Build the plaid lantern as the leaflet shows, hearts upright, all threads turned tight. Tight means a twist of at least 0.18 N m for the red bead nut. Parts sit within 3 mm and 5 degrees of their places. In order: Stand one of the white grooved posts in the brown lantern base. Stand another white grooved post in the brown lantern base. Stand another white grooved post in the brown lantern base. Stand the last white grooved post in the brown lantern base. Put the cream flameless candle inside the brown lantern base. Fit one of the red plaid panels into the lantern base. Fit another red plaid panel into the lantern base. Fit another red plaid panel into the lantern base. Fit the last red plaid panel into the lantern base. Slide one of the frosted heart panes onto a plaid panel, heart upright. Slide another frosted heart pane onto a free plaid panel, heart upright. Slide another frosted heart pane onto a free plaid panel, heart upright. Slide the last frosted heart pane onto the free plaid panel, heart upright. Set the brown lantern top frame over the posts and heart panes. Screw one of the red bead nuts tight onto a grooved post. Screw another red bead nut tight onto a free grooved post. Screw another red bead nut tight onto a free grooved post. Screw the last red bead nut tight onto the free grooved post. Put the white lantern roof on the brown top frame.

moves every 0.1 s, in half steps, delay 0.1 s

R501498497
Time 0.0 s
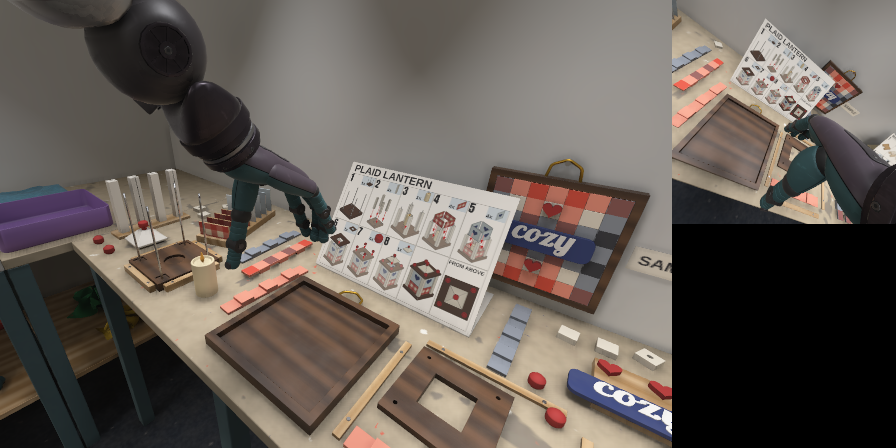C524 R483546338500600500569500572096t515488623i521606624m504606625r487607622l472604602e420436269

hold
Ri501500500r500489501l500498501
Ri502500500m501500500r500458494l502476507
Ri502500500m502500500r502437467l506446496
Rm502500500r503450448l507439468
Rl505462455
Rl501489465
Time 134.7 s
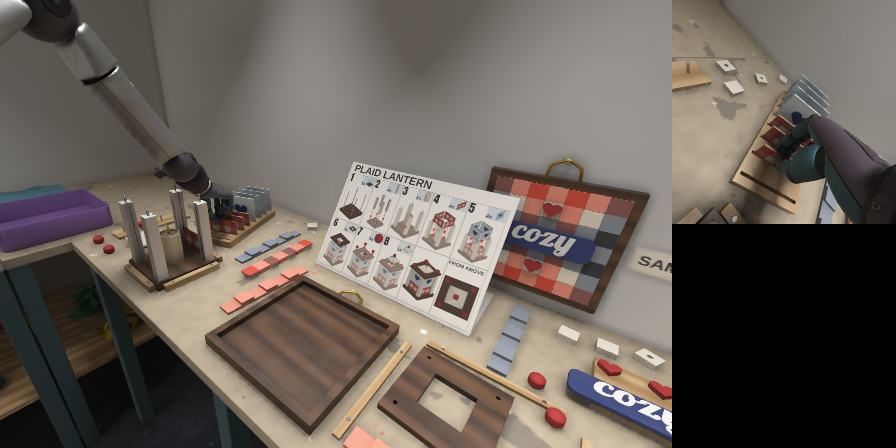C524 R414600473502600507531493595000t515540624i523554625m506554625r490540564l479539557e379476402

R501484497t502518493r500500497
R501474497r500500497l500500498
R498466497r500500497l500500498
R498464497
R498468497r500501497l500501498
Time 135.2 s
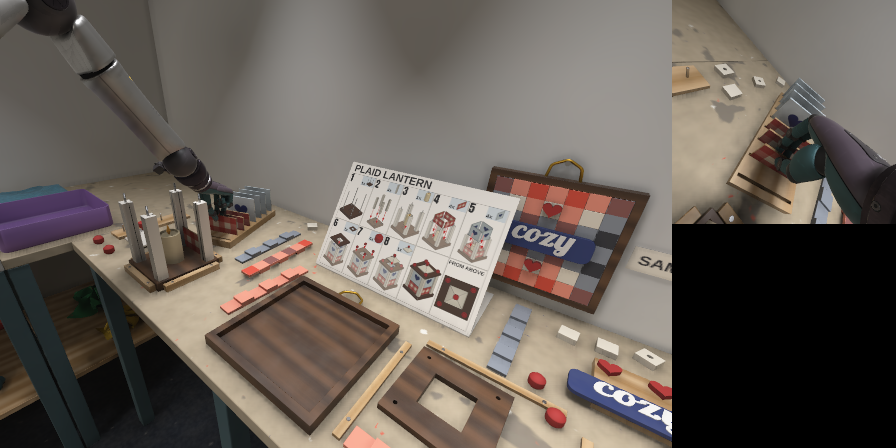C524 R414596473502600507531493595000t515540624i523554625m506554625r490540560l479540554e380474401

R501478497
R501486497
R501492497r499501498l500501498
hold
hold
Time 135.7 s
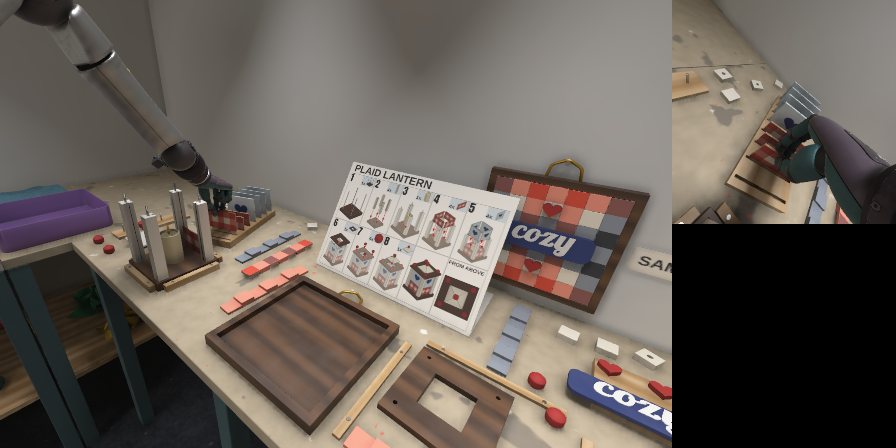C524 R414592473502600507531493595000t515540624i523554625m506554625r490541557l478541551e381471398

Rr500502499
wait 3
R499460496500502500500
R500422493500506500500
R501380483502518499500
R500364467499532498500
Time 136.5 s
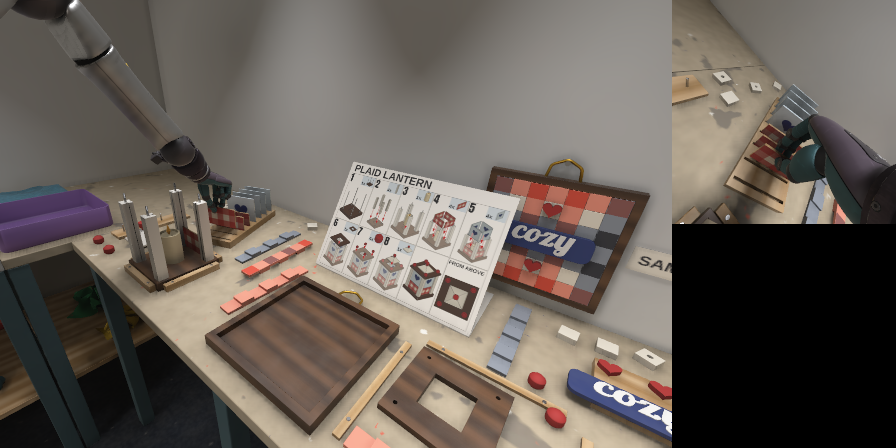C524 R414588473502600507532493594000t515540624i523554625m506554625r490543555l478542551e382467395

R496358450499552498500
R494360437499568498500
R495366427499580498500e372424443
R497372423497586499500e390436438
R500382419496588498500e415450436
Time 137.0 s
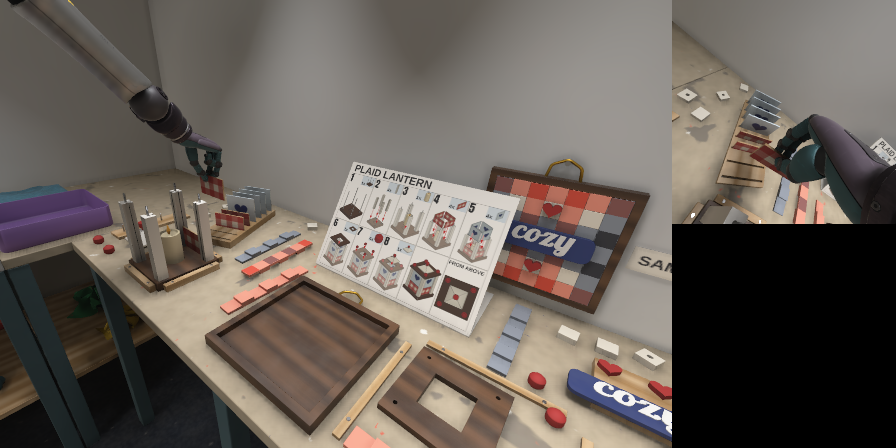C524 R414561464505600505562493578000t515540624i523554625m506554625r490543555l478542551e365449383

R500394419496590498500e433462446
R498416420496590498500e446476461
R498440420496590498500
R498472420494588499500
R500498419496588501500
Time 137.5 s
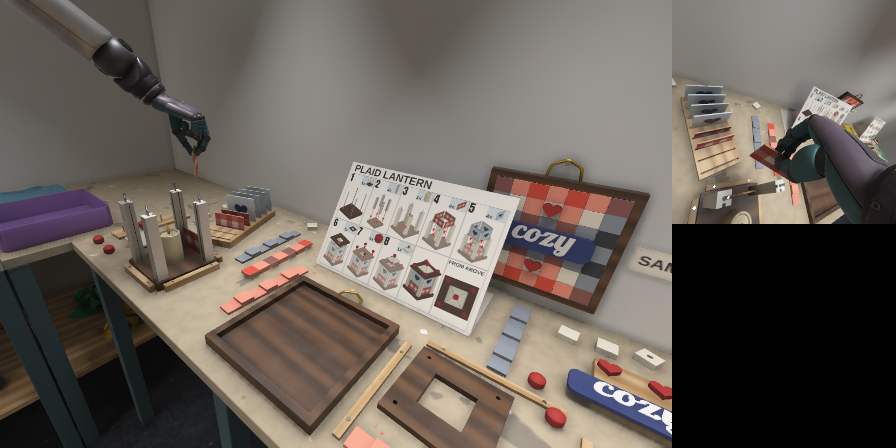C524 R414541448507600500596493528000t515540624i523554625m506554625r490543555l478542551e351441372

R501518421496590501500
R501530421496590501500
R501538421494590502500
R500542423494586502500
R500544438497568502500
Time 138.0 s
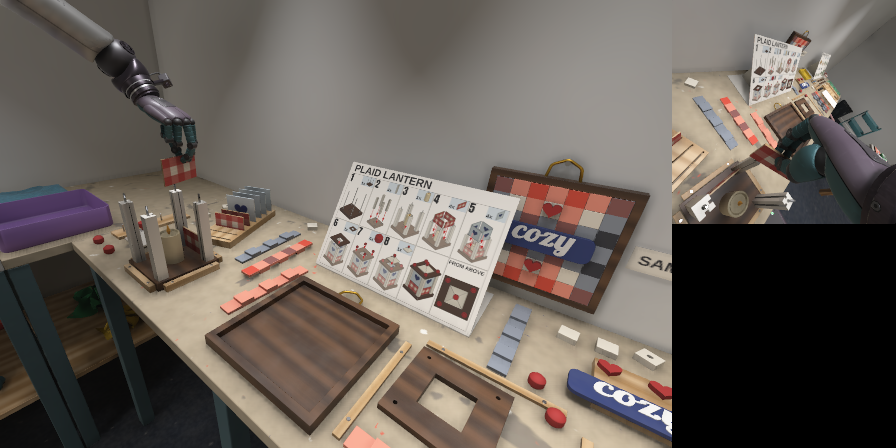C524 R414543432505600494594494467000t515540624i523554625m506554625r490543555l478542551e347444378

R500544457498546501500
R500536474498526501500
R500526486
R501514490498506501500
hold
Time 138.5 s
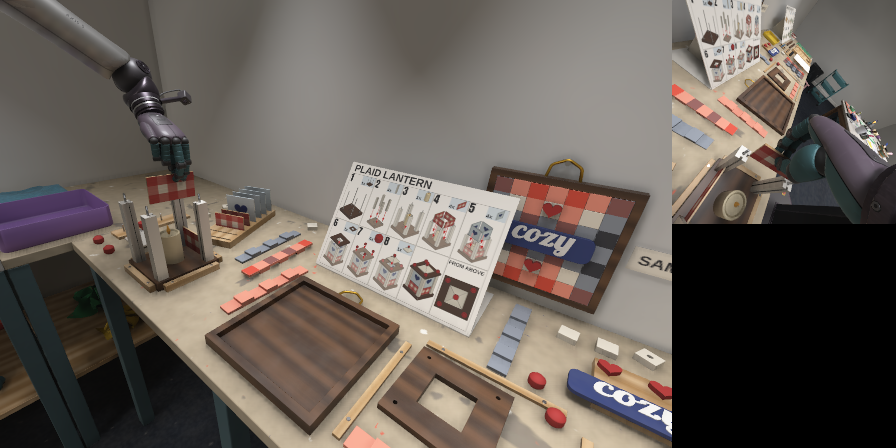C524 R413551424501600491579493438000t515540624i523554625m506554625r490543555l478542551e348449385

R499500496500502500500
hold
hold
R501500497
hold
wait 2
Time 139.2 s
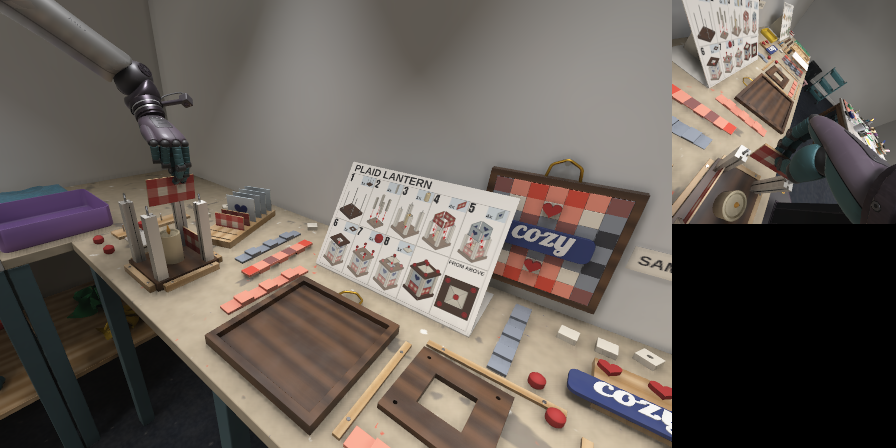C524 R413552423501600490578493437000t515540624i523554625m506554625r490543555l478542551e348450385

R502502496497498499500
R502508496496498501500
R502510496
R501512497
R501510497
R499508496
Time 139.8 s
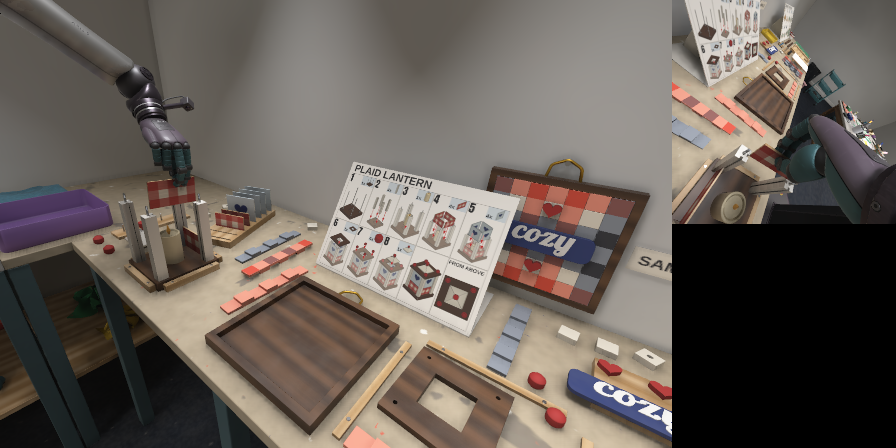C524 R414554423501599488578492438000t515540624i523554625m506554625r490543555l478542551e348451387

R499506496
R499506496
R499504498500498500500
R497502499500496500500
R501500497500500500500
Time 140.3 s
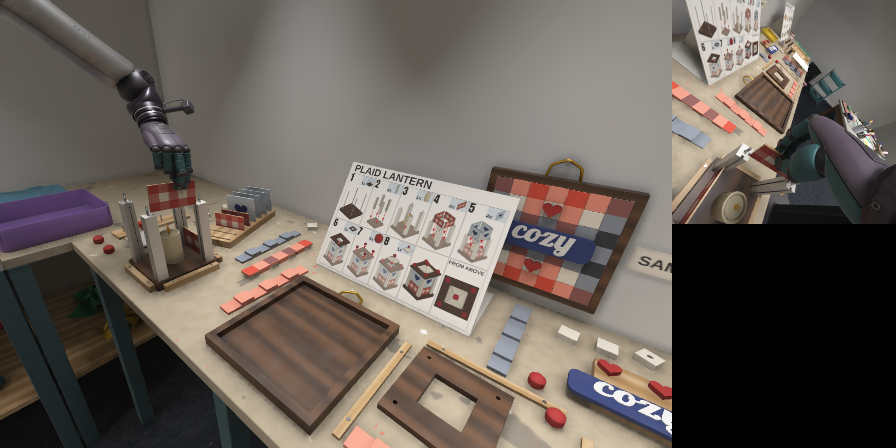C524 R414556423501599488578492438000t515540624i523554625m506554625r490543555l478542551e348452388

R504500495500504500500
R505500497502502499500
R504502502
R501502502503498498500
R500502500505498497500
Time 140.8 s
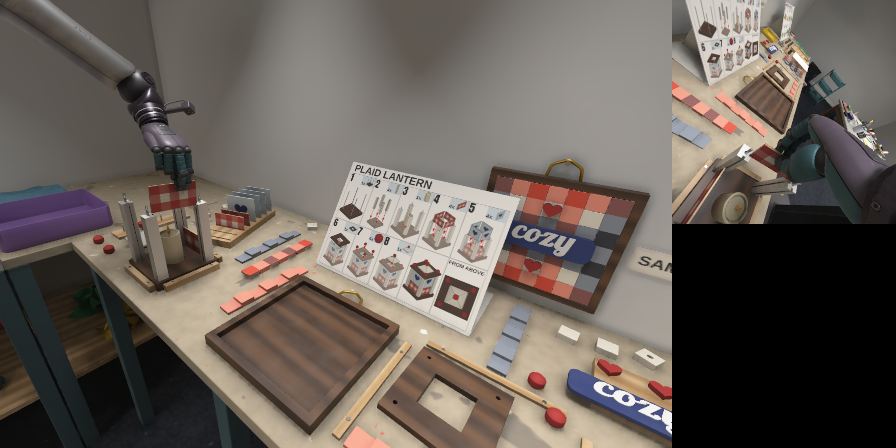C524 R414556423501599489578492438000t515540624i523554625m506554625r490543555l478542551e348452388

R499502496505500497500
R499500496505500497500
R499500496502504496500
R499500498502504496500
R501500497502500499500
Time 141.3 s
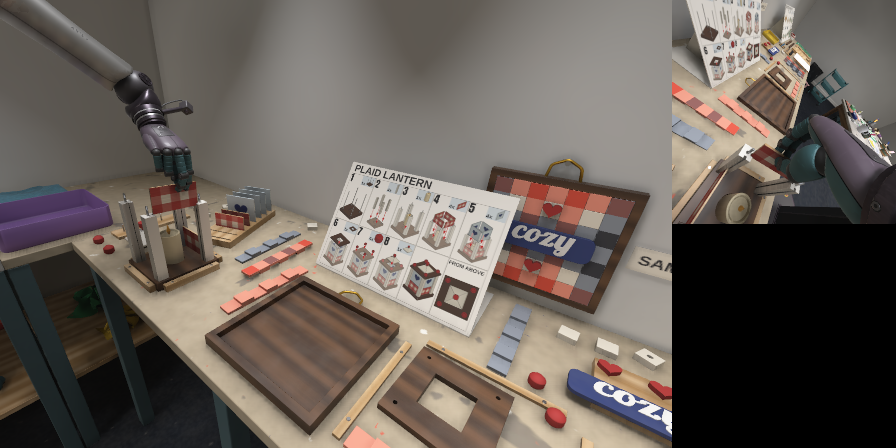C524 R414557424503600491578492438000t515540624i523554625m506554625r490543555l478542551e348452388

R501500497502492499500
R499498496502494499500
R498500497503500498500
R496500493505504497500
R495502492507504496500
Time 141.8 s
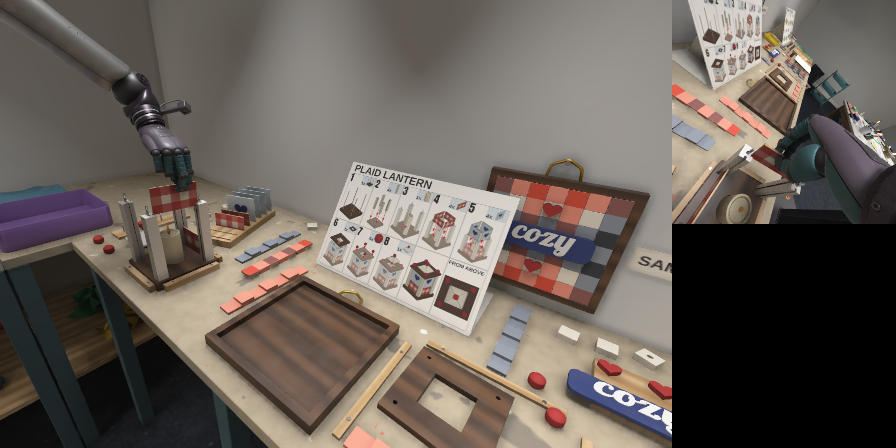C524 R414557424505600493579492439000t515540624i523554625m506554625r490543555l478542551e347452387

R493502490507500496500
Rt502517493m499490495
R498500494503500498500
hold
hold
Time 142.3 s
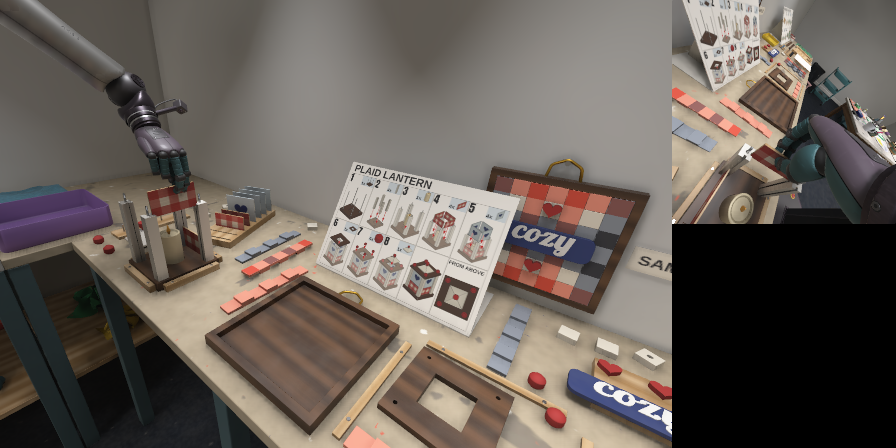C524 R413557423507600496578492438000t515540624i523554625m506553625r490543555l478542551e345451386

hold
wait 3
R501510497498500501500t501515494i499493497m499492495
R501522497499500506500t501513495i499494498m499492496
R502540499503500512500t501512496m500493497
R503554498509500518500t501511496i499495498m500494497
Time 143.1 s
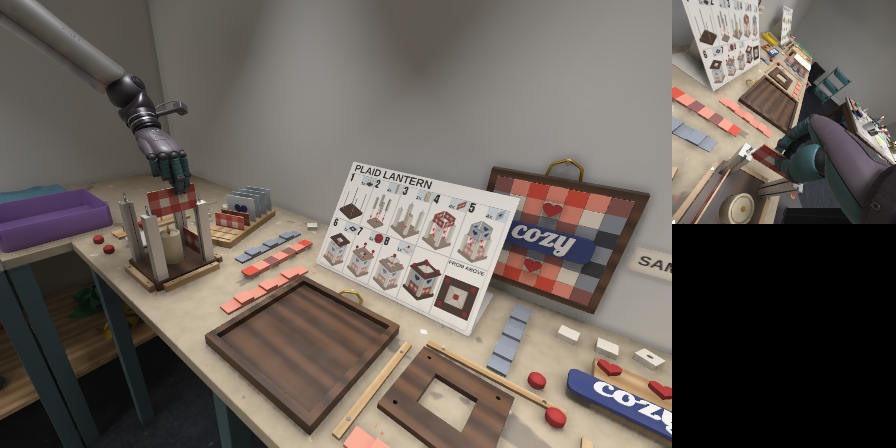C524 R413560423506600495578493438000t515540624i524554625m506553625r490543555l478542551e346452388

R505566497516500525500
R506574494520500527500
R504584495517500522500t500510496
R503592493512500514500i499496499
R499598496507500507500m500495498
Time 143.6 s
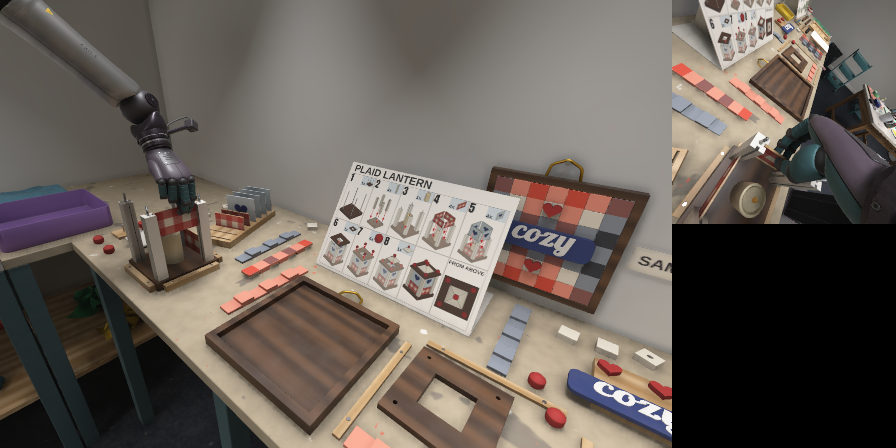C524 R414572423491599505578510438000t515539624i524553625m506553625r490543555l478542551e354454390

R499598498
R501590497t501511497
R501578497
R499556496
R498536497
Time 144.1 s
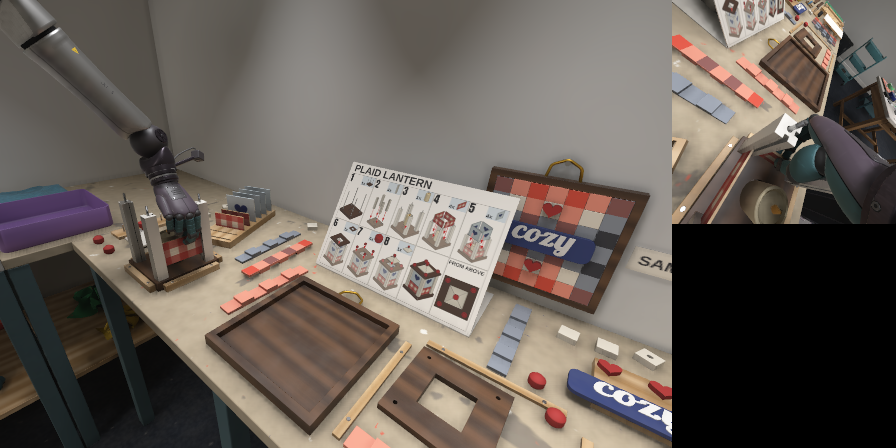C524 R414591423488599507577514438000t515539624i524554625m506553625r490543555l478542551e357465400

R499518498
hold
hold
hold
Rt500505498i499498499m500497499
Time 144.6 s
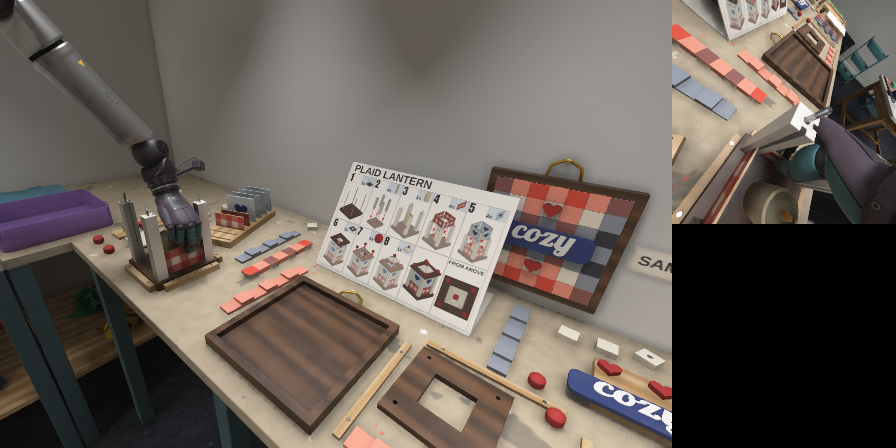C524 R414596423488599508577514438000t515539624i524554625m506553625r490543555l478542551e357468402

R501500497t501500500i500500501m500500501e506498498
Rt500498500i500502500m500502500e506498498
R501496497t500496500i500504500m500504500
R501480497t500495500i500506499m500506499r500499502l500499501
R501462497r500496503l501498505
R501438497t500498500m500503500r500499505l500499504
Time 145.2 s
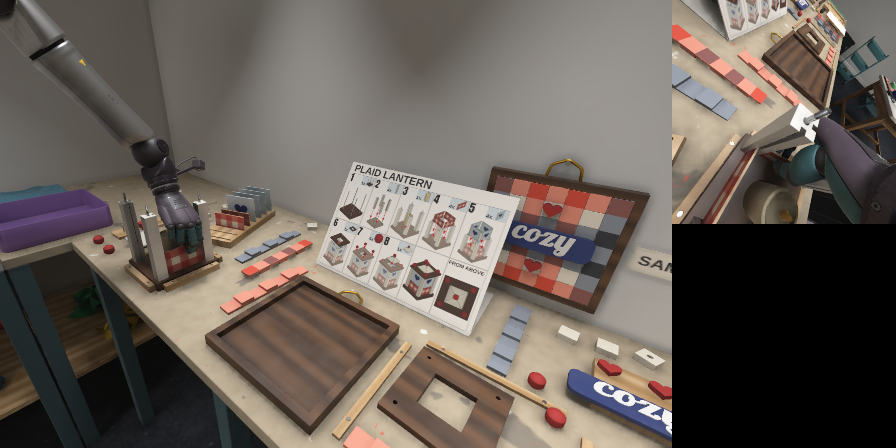C524 R414594423488599508577514438011t515533624i524560625m507559625r490541557l478541552e358466401

R501422497r500499504l501498504
R501404497r500500506l500499504
R498394497l501499504
R498386497r500500504l500500503
R499386496
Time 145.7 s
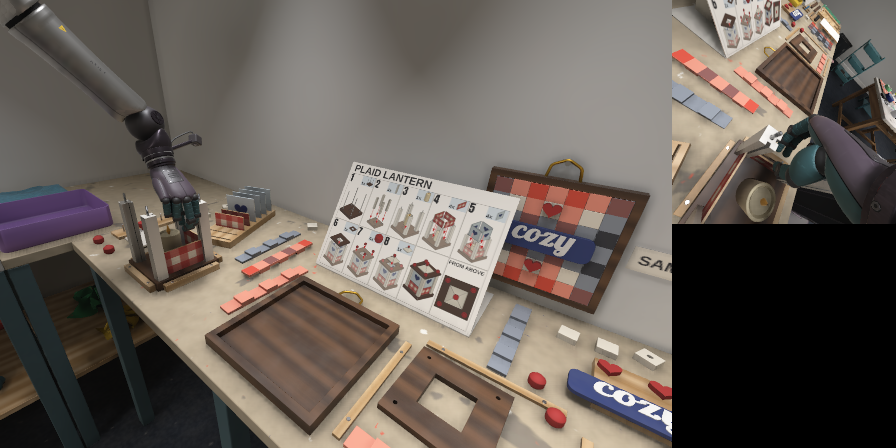C524 R414578423488599508577514438013t515533624i524561625m507560625r490540564l479539559e356457393

R501400497
R501420497
R501450497
hold
hold
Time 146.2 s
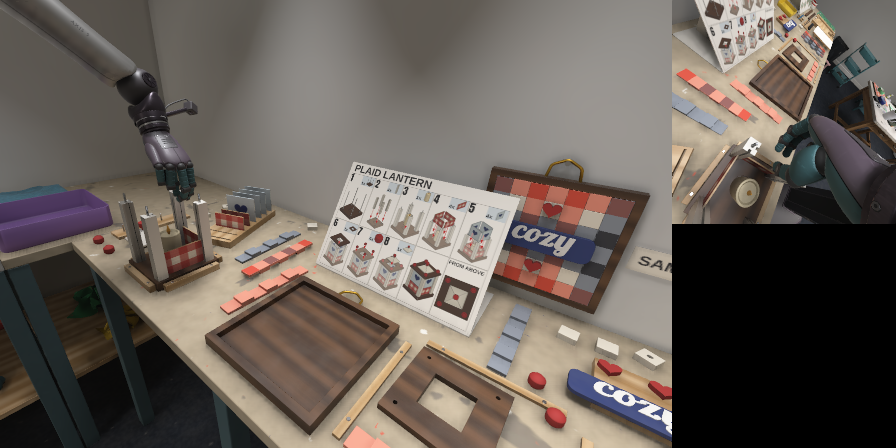C524 R414561423488599508577514438013t515533624i524561625m507560625r490540566l478539559e354448383

hold
hold
R500476514498484497500
R501456535497464495500
R502458565495438489500
R504480586496418486500
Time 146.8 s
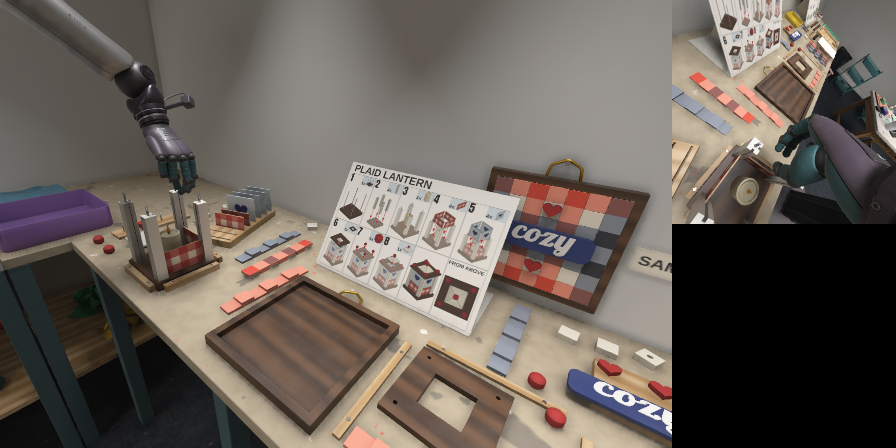C524 R414557426489599505584512447013t515533624i524561625m507560625r490540566l478539559e353446381

R504504600496404483500
R502518606498398482500e499516520
R502528606501396480500e502520525
R502538606504396481500
R502554606507396481500
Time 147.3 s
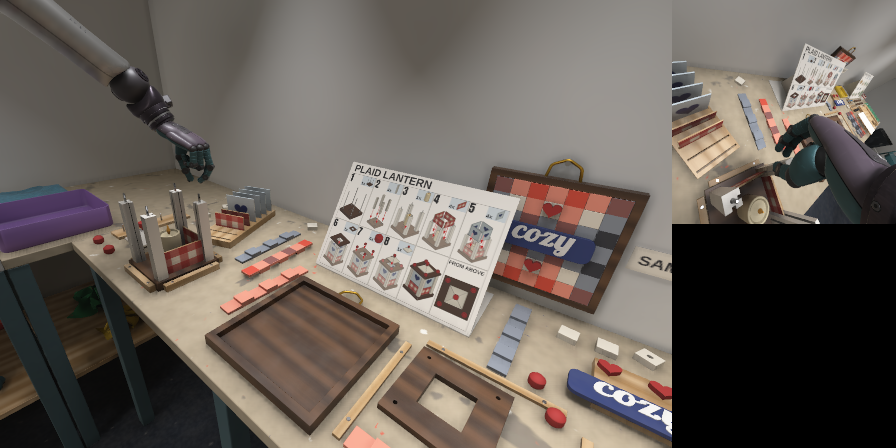C524 R415558446500600499599500510013t515533624i524561625m507560625r490540566l478539559e352448383

R504570605510396482500
R506582604513396484500
R504592600515396486500
R502602599517396489500
R501606593516402492500
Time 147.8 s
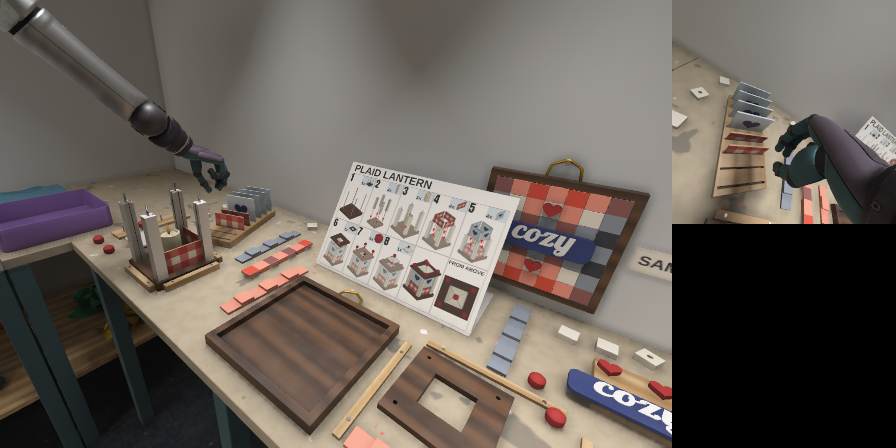C524 R417573469509599509568487573013t515533624i524561625m507560625r490540566l478539559e352460396

R503596570513426494500
R503578541509454496500
R503554515506478498500
R501534504504490499500
R501518502
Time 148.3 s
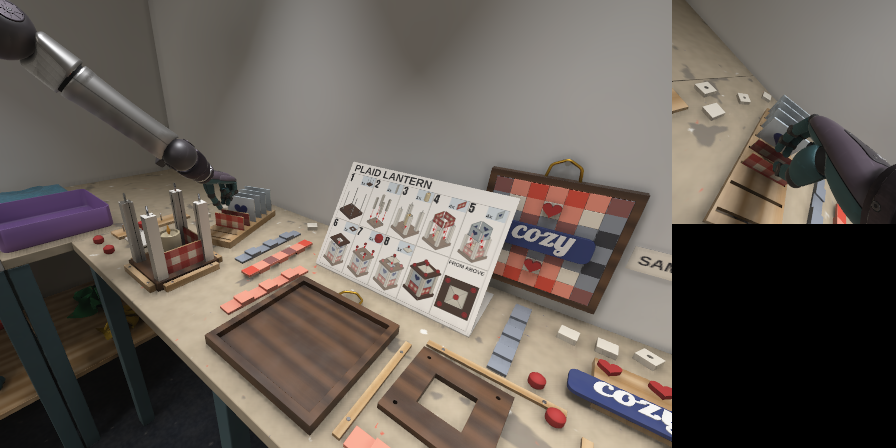C524 R417590481507598518532480593013t515533624i524561625m507560625r490540566l478539559e352484410

R500508500503498501500
hold
R501500497
hold
hold
hold
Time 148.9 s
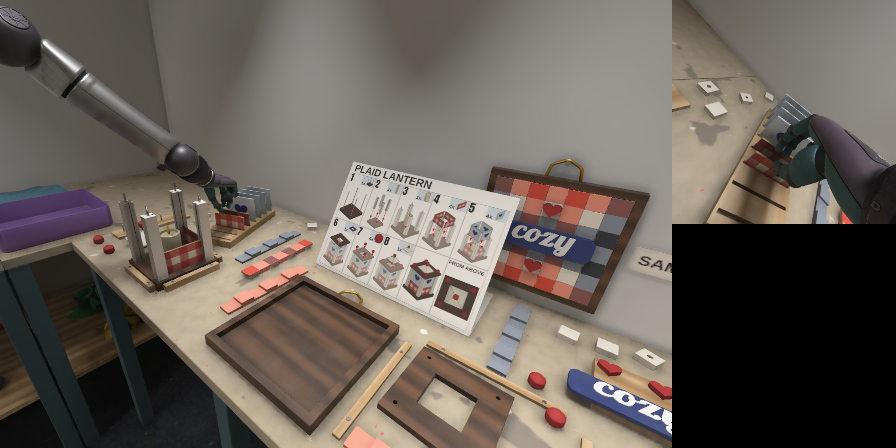C524 R417592481506598520531479593013t515533624i524561625m507560625r490540566l478539559e353486411

R501512497e494516506
R498524497e495528510
R498536497e494538513
R499536498
R499532498
R499524498
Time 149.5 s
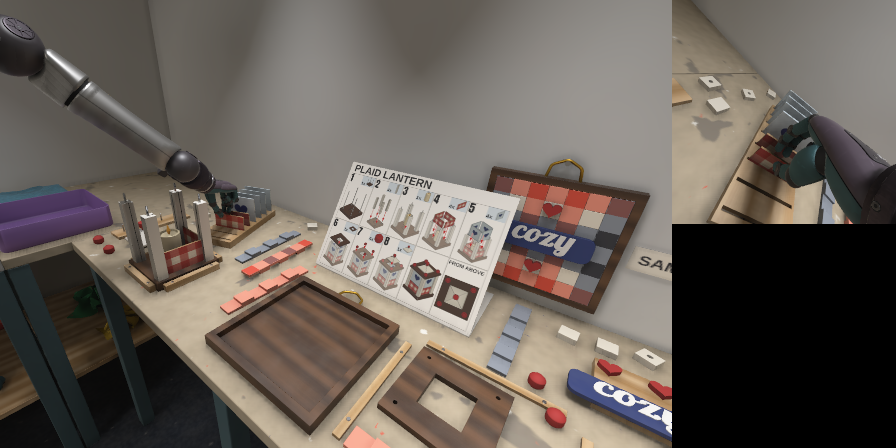C524 R417597481506598520531479593013t515533624i524561625m507560625r490540566l478539559e352491413

R501516497
hold
R501502497
hold
hold
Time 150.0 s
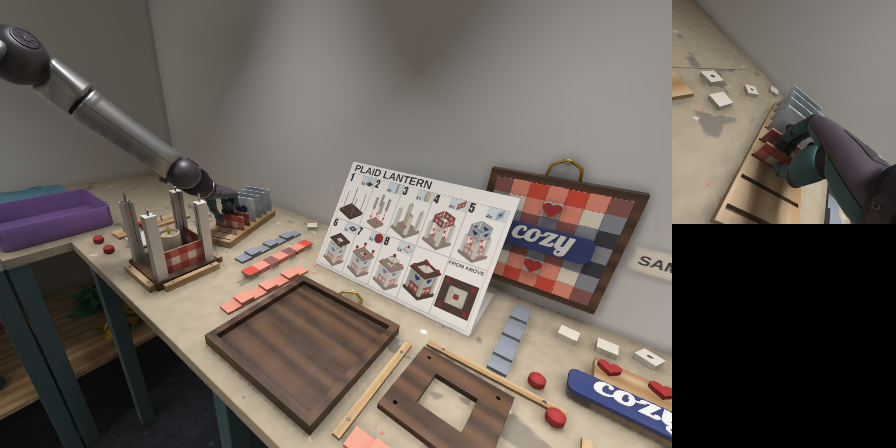C524 R417600481506598520531479593013t515533624i524561625m507560625r490540566l478539559e352494414

Rt500505500i500496500m500496500
hold
Rt500505500i500496500m500495500
Rt500505500i500496500m500495500
Rt500505500i500496500m500495500
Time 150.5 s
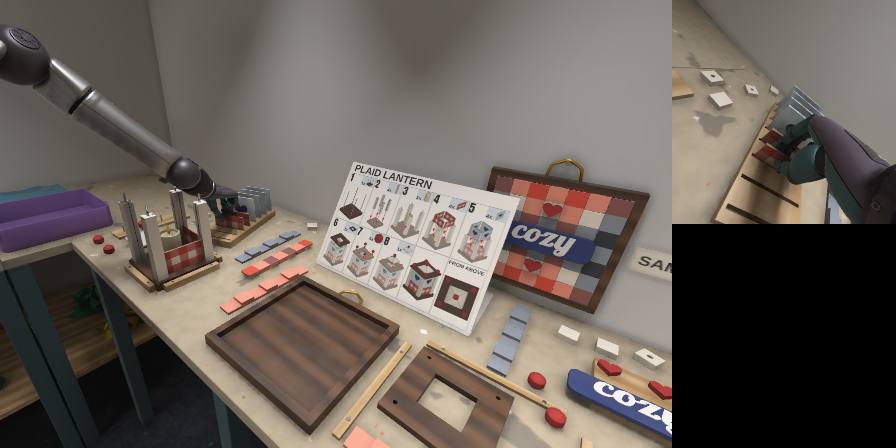C524 R417600481506598520531479593004t515538624i524557625m507556625r490540566l478539559e352494414

Rt500500499i500495500m499500500
Rt500504499i499499500m499498499
Rt501512496i499497498m499495497r500500499l501500499
Rt502520493i498494497m500491496r500500497l501500497
Rt503522491i498491496m499490495
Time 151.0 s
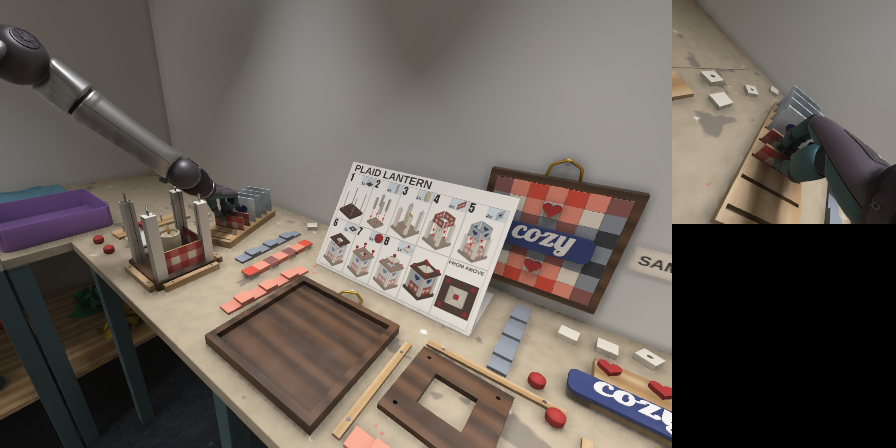C524 R417600481506598520531479593000t515539625i524555626m506554625r490540566l479539559e352494414

R499494498t502520492r500500497l501500497
R499490498m499489495r500500497l501500497
R501480497
R501470497r500500497l500500498
R501464497
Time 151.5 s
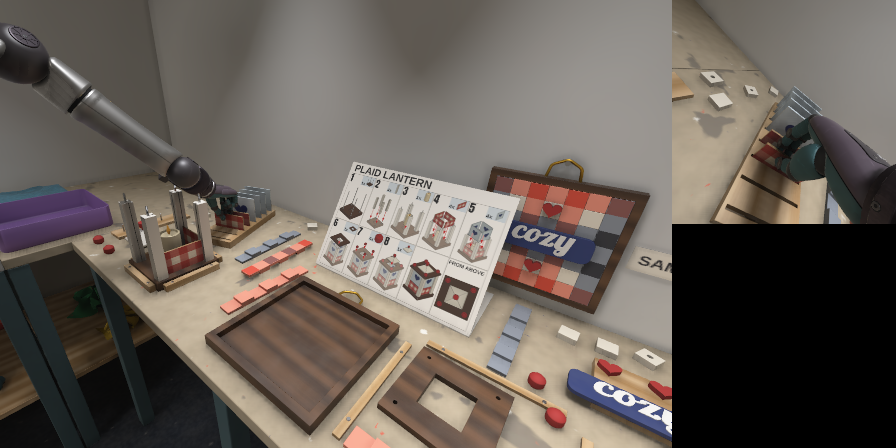C524 R416599481506598520531479593000t515541624i524554625m506554626r490540561l480539555e352493414

R501464497r500501497l500501498
R501472497
R499480498
R499488498r499501499l500501499
hold
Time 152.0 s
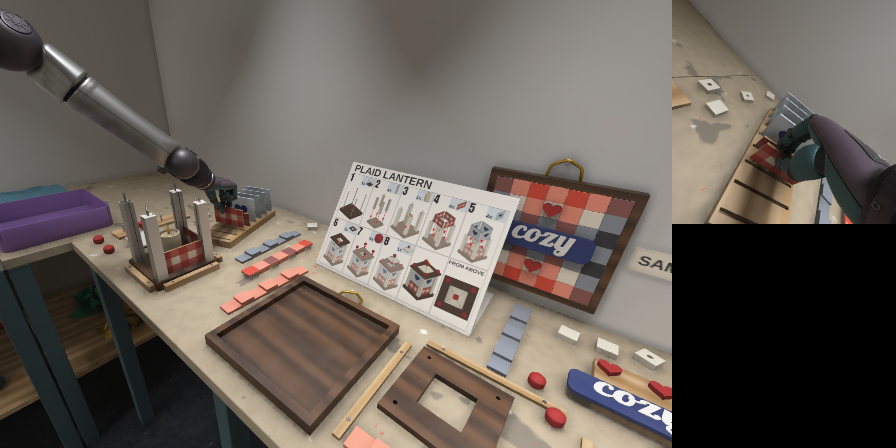C524 R417593481506598520531479593000t515541624i524554625m506554626r491541557l479540552e353488412

hold
R499496496r500501499l500501499
hold
hold
R501498497
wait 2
R501470497e496482493
R501438497
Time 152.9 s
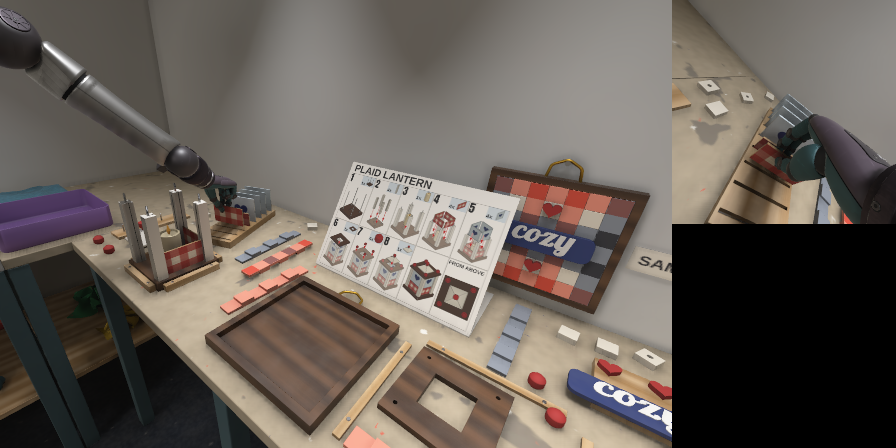C524 R416593481506598520531479593000t515541624i524554625m506554626r490542556l478542551e353487412

R501404497
R499390496
R501398497e503424460
R499418496
R499448498
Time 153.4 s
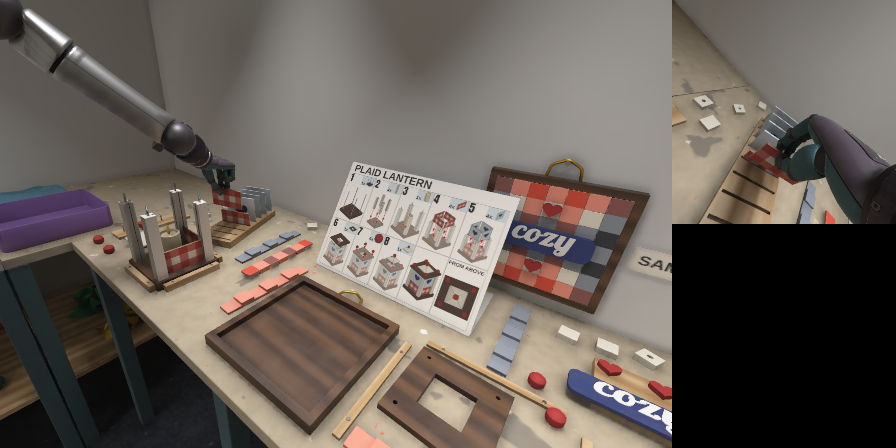C524 R417576481507598520531479593000t515541624i524554625m506554626r490542556l478542551e353474406

R499472498
hold
hold
hold
hold
R501498497
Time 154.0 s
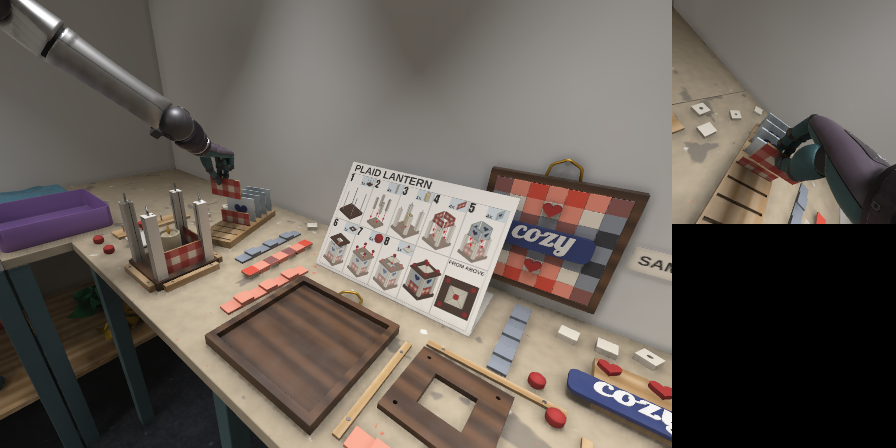C524 R416570481506598520531479593000t515541624i524554625m506554626r490542556l478542551e353470403

R504494499500504500500
R508490502500508500500
R513484506500514500500
R516480506499518498500e512484490
R519478507499522498500e523478485
R520476506499524498500e535470477
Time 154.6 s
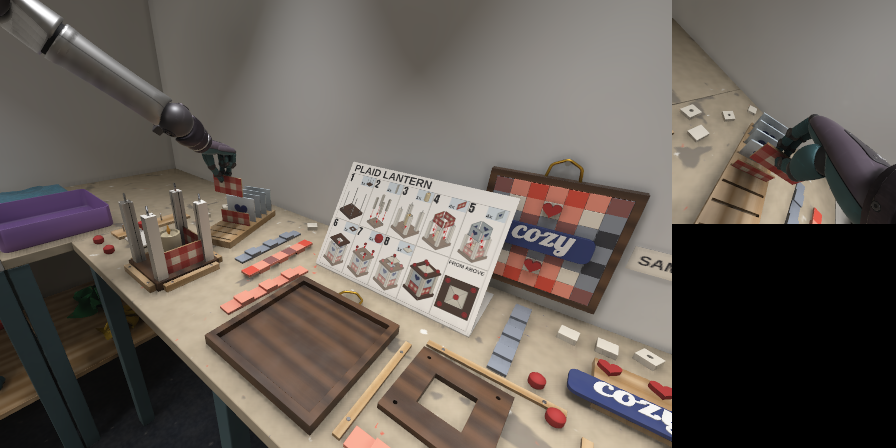C524 R419568482508598519538480590000t515541624i524554625m506554626r490542556l478542551e353469402

R518478505500522500500e546470475
R514484503500518500500e556470473
R510484501500514500500e563472468
R511480502501514497500e565472467
R512474504501518497500e570476464
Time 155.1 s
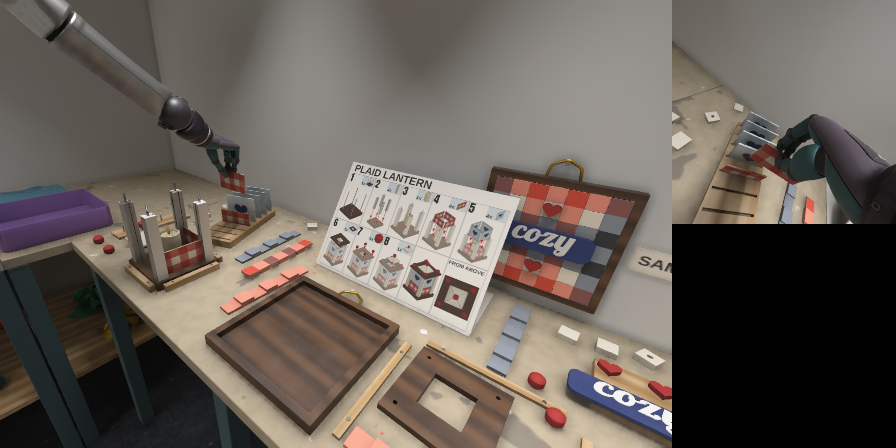C524 R422565484511598517550480584000t515541624i524554625m506554626r490542556l478542551e362463398

R516470502501522497500e557480470
R519462500499532498500e528486481
R523454495497544499500e491492494
R522446490497556499500t501519493m499489494r500501500e457496507
R519438478496568501500e431500514
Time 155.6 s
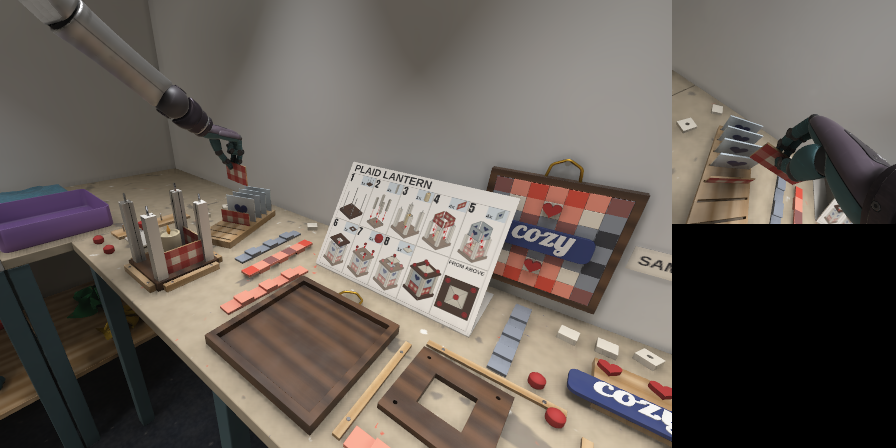C524 R426558484516598514566479572000t515541624i524554625m506554626r490542556l478542551e371459392

R512430463496578501500e417504519
R499430451496584501500e414506515
R482434440496584501500e424506512
R468440433496584501500e435506507
R455444427496580501500e445504503
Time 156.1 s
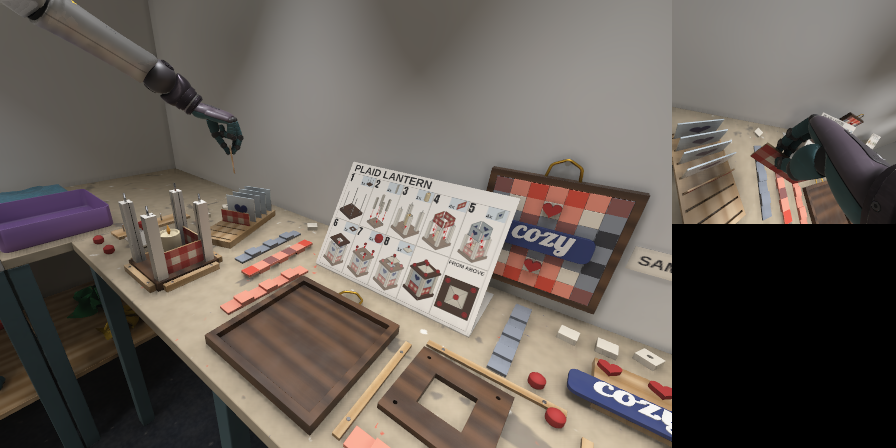C524 R427545476519598501594482528000t515541625i524554625m507554625r490543556l478542551e356459395

R442450423496578501500
R430454419496574501500
R420456418496570501500
R414458420496566501500
R411458422496560501500
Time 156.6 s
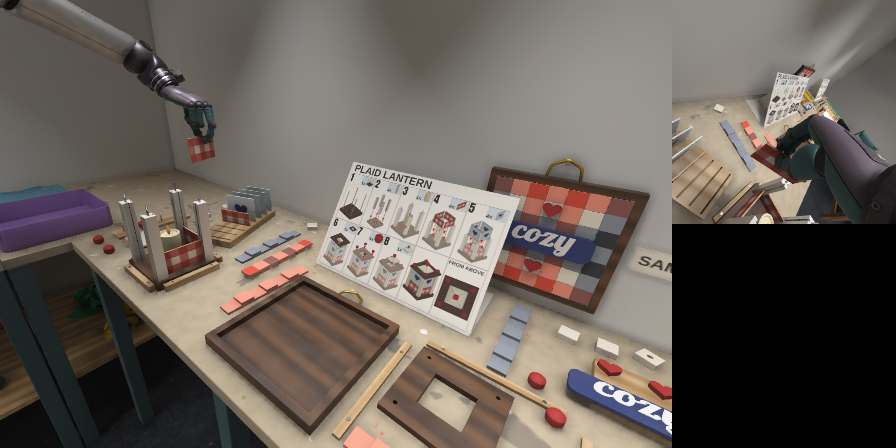C524 R414536460515598490596483478000t515541625i524554625m507554625r490543556l478542551e346458393

R411458427497554502500
R415460432497548502500
R423464440497540502500
R434468450498532501500
R449474462498526501500
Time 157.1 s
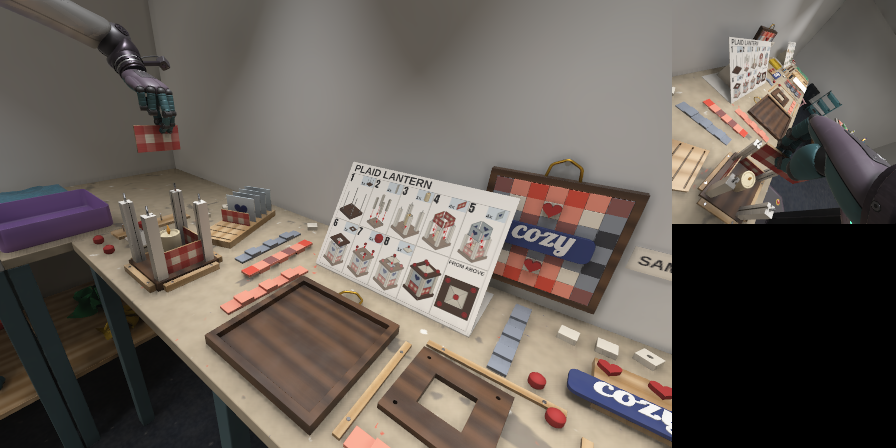C524 R396528447509598484583484447000t515541625i524554625m507554625r490543556l478542551e339454389

R463480472500518500500
R479488483
hold
hold
hold
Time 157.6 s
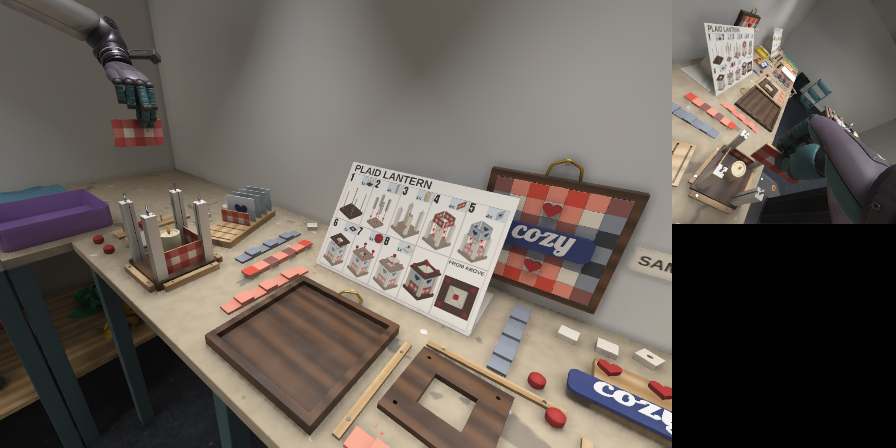C524 R390525443507598483578483439000t515541625i524554625m507554625r490543556l478542551e337452386

R501502497498500501500
R501524497
R499550496
R499576496
R499590496500502500500
R499598496
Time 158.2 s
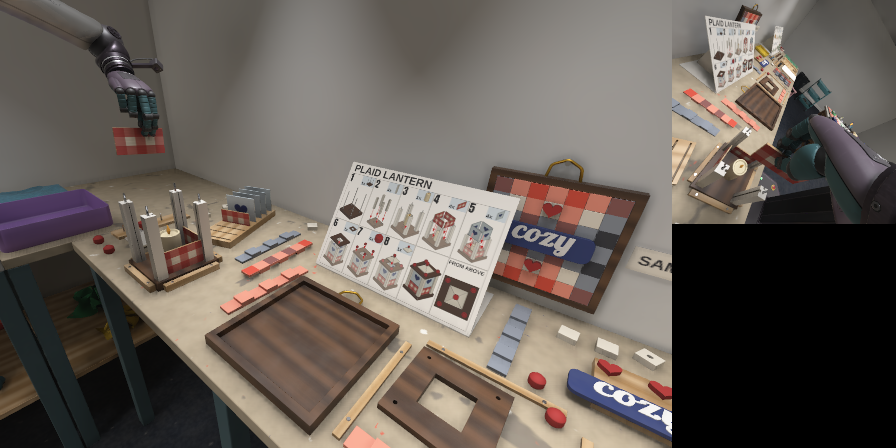C524 R390532443507598482578483439000t515541625i524554625m507554625r490543556l478542551e337454388

R501598494
R501582497
R501560497
R501536497
R499522496
